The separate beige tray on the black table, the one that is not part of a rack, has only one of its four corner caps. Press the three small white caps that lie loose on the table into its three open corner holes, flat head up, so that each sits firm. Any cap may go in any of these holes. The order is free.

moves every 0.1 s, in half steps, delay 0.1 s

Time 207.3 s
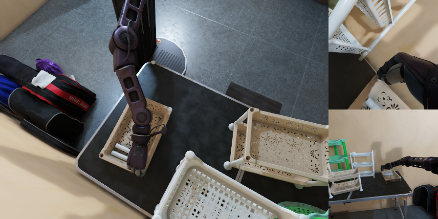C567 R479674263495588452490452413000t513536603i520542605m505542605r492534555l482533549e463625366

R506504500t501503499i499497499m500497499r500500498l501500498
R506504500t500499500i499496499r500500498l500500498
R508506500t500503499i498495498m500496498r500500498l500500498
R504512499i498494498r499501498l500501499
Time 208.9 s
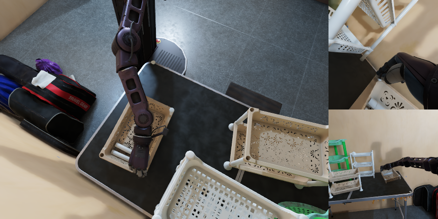C567 R480675263495587452491452413000t513537603i521541605m506541605r492535550l482534546e464626365

R496490505t501507497i498496498r500500499
Rt501508497i498495498m499495497l500500499
Rt501509497r499500498
Rt501510496i498494497m499494496r499501498l500500499
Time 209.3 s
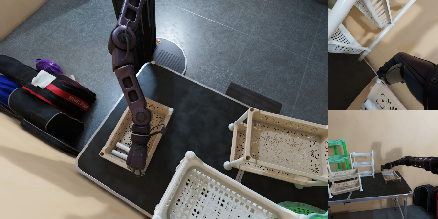C567 R478673263495588452491452413000t513537603i520541605m506541605r492535550l482534545e462625366

Rt501511496i498493497l500500499
R499490502t500502499i499497499m500497499r500501498l500501498e506488500
R499474502t501499500i500499500m499499500r500500499l500500499e504474499
R501458504m499499500r500500501l500500501e498466499
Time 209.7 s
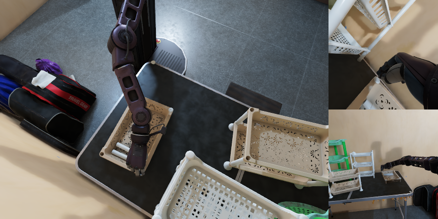C567 R478672263495588452491452413000t513537603i520542606m505541605r491536548l482535543e462623366

R501450504m499499499r500499502l501499502e496460501
R501458504r500499502e500464500
R499464502r500499502l501499501e504468499
R499464502i499498499e504466499
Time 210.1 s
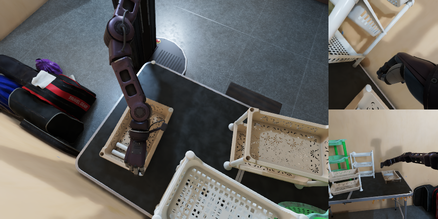C567 R478662263495588452491452413000t513536603i521542606m504541605r491535549l482534545e461615366

R501462502r500500501l500500501e504464501
R501462504e502464501
R501468504e504468499
R501480504e509476498
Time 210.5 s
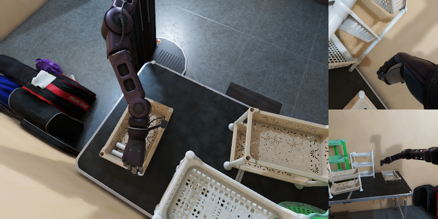C567 R478654263495588452491452413000t513536603i520542605m504541605r492535551l482534546e461607366

hold
R501498502m501498499
hold
hold
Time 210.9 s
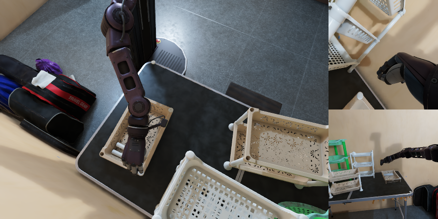C567 R478653263495588452491452413000t513536603i520542605m505541605r492535551l482534546e462604366

R500498506
R500502521501494502500t500499500i500501500m500501500
R500506542503486503500t500490501i501509501m501510501r500500502l500500501
R502510567505476504500t500482501i501517501m501517501r500501503l500499503
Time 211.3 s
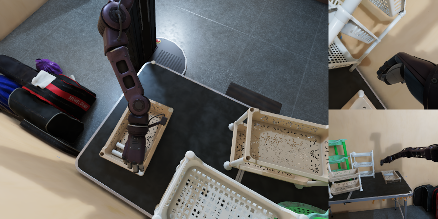C567 R478654266495588452494452412000t513535603i520543605m506542605r492535551l482534546e459603366

R503512582507470504500t500481500i500518500m500520500r500500503
R504510574507474506500t500487500i499513499m499513500
R502508559505478506500t499495500l500500501
R502510551505480504500r500500501
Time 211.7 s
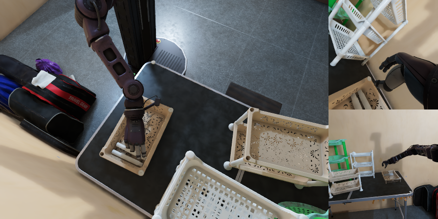C567 R479656281500589455512455411032t513516604i520561605m506562605r492535554l482533549e443598372

R503512553505480504500
R507516571507474504500r500499501l501500501
R506518589507468504500e433530552
R505520599509466507500e437518553
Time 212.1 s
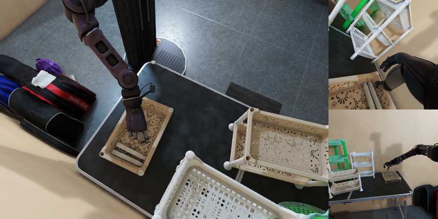C567 R480659295505591460529460413034t512516604i520563605m505562606r492534555l482533550e433599378

R505520599509464507500e446508551
R505518597509464507500e453506549
R505518597510464507500e460500545
R505520597510462509500e465492542
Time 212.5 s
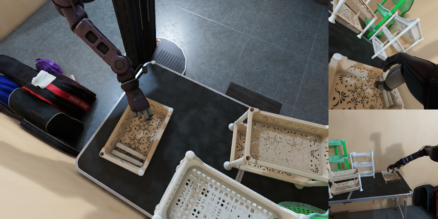C567 R481664316510594467553467422034t512516604i520563605m505562606r492534555l482533550e420602389

R506518595509462507500e471486537
R505518597509464507500e480476527
R505520597510464509500e484464520
R507520598510464509500
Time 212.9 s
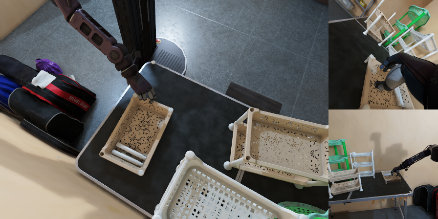C567 R481668337512596475573475437034t512516604i520563605m505562606r492534555l482533550e413600398

R508520596510464507500
R506520595510464507500
R507520598510464507500
R507520598508464509500
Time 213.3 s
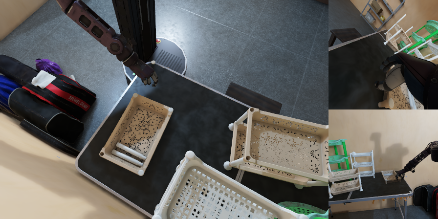C567 R482672358512598485589483457034t512516604i520563605m505562606r492534555l482533550e412592400

R505520597508464509500
R507520598510462509500
R508522594510464509500
R507524585509468507500
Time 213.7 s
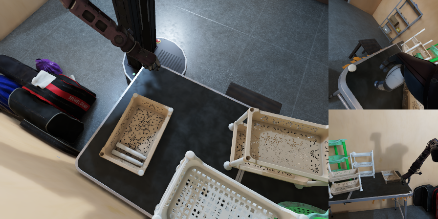C567 R483676380509599493598490482034t512516604i520563605m505562606r492534555l482533550e413587399

R506522574509472507500
R505522549507478506500
R503520526505484504500
R501512511
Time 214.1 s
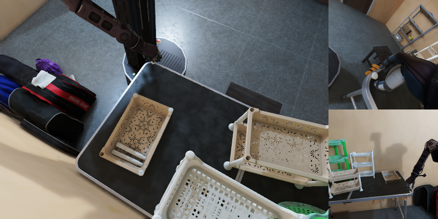C567 R484681393506600499600494500034t512516604i520563605m505562606r492534555l482533550e416588395

R501504502
hold
hold
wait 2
R504502499
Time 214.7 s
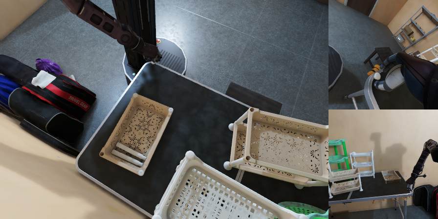C567 R484682394505600500600495502034t512516604i520563605m505562606r492534555l482533550e417588393

hold
hold
hold
R504508501
R504518501
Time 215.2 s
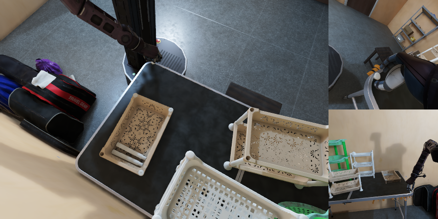C567 R484682393505600500600495502034t512516604i520563605m505562606r492534555l482533550e417588393

R504520501
R502518501
R502510501
hold
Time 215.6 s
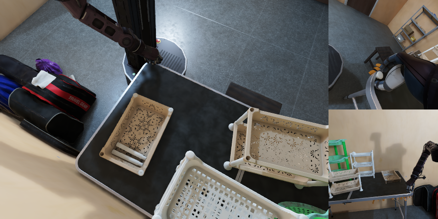C567 R485686393505600500600495502034t512516604i520563605m505562606r492534555l482533550e417593393

hold
Rt500505500i500490500m500494500
hold
Rt500505500i500495500m500494500
Rt500504500i500497500m500495500
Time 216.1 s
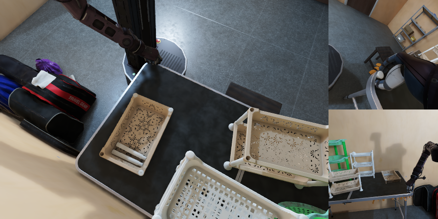C567 R485687393505600500600495502025t513519604i520556605m505558606r492534555l482533550e417593393

Rt500504500
Rt500504500
Ri499498499m500498499
Rt500505498i499497499m500496498r500500498l500500498
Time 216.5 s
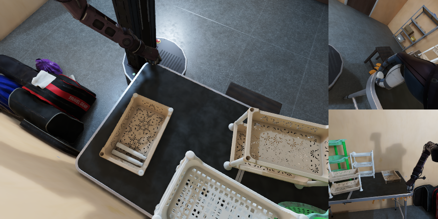C567 R485687393505600500600495502017t513523605i520553605m505554606r492534555l482533550e417593393

hold
Rt500506498i500497499m500496499r500500497
Rl500500498
Rr500500498
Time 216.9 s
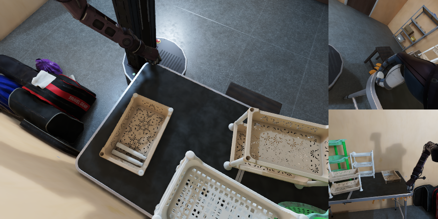C567 R485687393505600500600495502016t513524604i520552605m505552605r492534553l482533548e417593393

Rr500500498l500500498
Rt501505499i499498500m500498499r500501498l500501498
Rt501504499
hold
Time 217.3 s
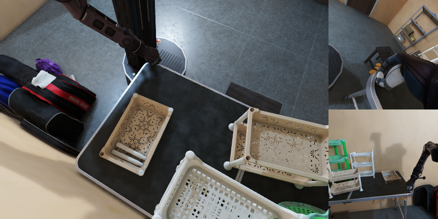C567 R485686393505600500600495502015t512524604i520552605m505552605r492534551l482533546e417593393

hold
R500486500500506500500t500504500m500498500l500500501
R495472496501516498500
R489460488501526498500
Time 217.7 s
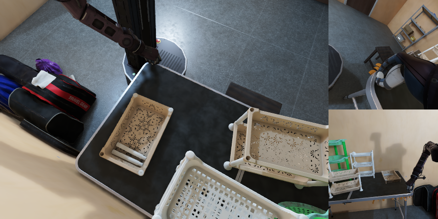C567 R485685393506600500600494500016t513524604i520552605m505552605r492534550l482534546e416592393

R484456475501532496500
R479460458503536497500
R474468445503536497500
R469478433501538496500
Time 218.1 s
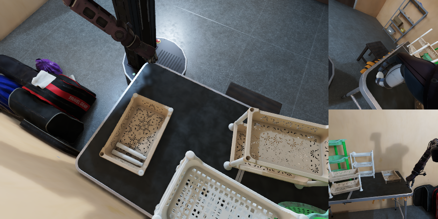C567 R481677388508600500597492478016t513524605i520552605m505552606r492535550l482534546e411586402

R468484424501538496500t499504499i500498500r500500501
R468488422501538496500t499503499
R467492420501538496500i500499500m500499499
R467492420501538496500t500502499r500500501
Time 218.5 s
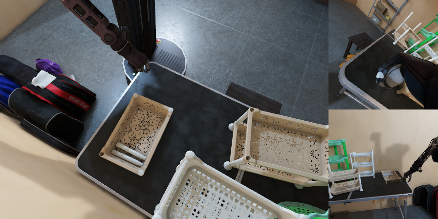C567 R474673372511599499587490451016t512524605i520552606m505552606r492534551l482534546e410583405

R468490422501538496500l501499501
R468490422501538496500t500504499i500498499m500498499r500500501
R468490422501538496500t501506499m500497499
R466490422502538499500r500500499l500501499
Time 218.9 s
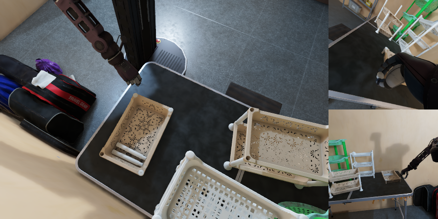C567 R467671354514599498569489429016t512523604i520552606m505553605r492534552l482533547e410584405

R468490424502538499500
R468490422501538496500i499497499r500501498l500501498
R468490422501538496500
R468490422501538498500
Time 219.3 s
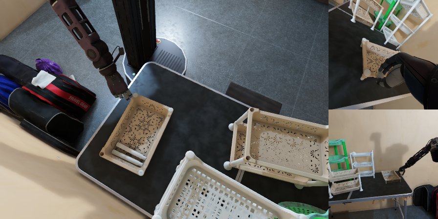C567 R459669337516599496546489412015t513524604i520552605m506552605r492535551l482534546e412585401

R468490424501538498500
R466490424501538498500
R466490422501538496500
R468490422501538496500
